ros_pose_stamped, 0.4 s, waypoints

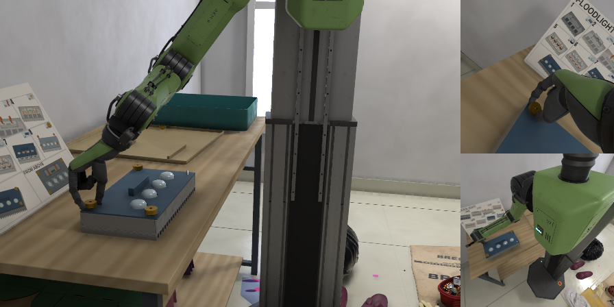R 383 -499 67, 1 1 -100, 4 -100 -1, 3, tips 2 34 124, 28 59 125, 7 45 70, -10 41 62. Base. Camera 1313 -136 461, -96 -7 -28, -8 100 2
pose: {position: {x: 0.3826, y: -0.4988, z: 0.0674}, orientation: {x: -1.000, y: -0.019, z: -0.004, w: 0.003}}
gripper: {position: 0.0028}
thumb: {thumb_x: 0.0017, thumb_y: 0.0344, thumb_z: 0.1243}
index: {index_x: 0.0283, index_y: 0.0593, index_z: 0.1252}
middle: {middle_x: 0.0069, middle_y: 0.0451, middle_z: 0.0700}
ring: {ring_x: -0.0101, ring_y: 0.0413, ring_z: 0.0622}
base: {forward: 0.0000, left: 0.0000, turn_left: 0.000}

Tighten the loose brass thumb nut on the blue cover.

pose: {position: {x: 0.3826, y: -0.4989, z: 0.0671}, orientation: {x: -1.000, y: -0.018, z: -0.004, w: 0.002}}
gripper: {position: 0.0000}
thumb: {thumb_x: 0.0153, thumb_y: 0.0387, thumb_z: 0.1220}
index: {index_x: 0.0190, index_y: 0.0551, index_z: 0.1226}
middle: {middle_x: 0.0069, middle_y: 0.0450, middle_z: 0.0691}
ring: {ring_x: -0.0100, ring_y: 0.0412, ring_z: 0.0623}
